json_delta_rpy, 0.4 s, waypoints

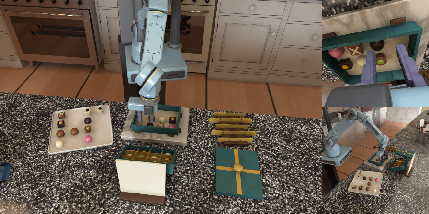R 634 -36 71, 0 0 -100, -26 -97 1, 32. Base. Camera 1369 -103 761, -75 11 -65, 14 99 0

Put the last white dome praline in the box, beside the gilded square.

{"arm": {"position": {"x": 9.8, "y": -153.2, "z": 12.1}, "rotation": {"roll": 0.0, "pitch": 0.1, "yaw": 8.4}, "grip": 0.50}, "base": {"forward": -0.1, "left": -0.2, "turn_left": 0.0}}
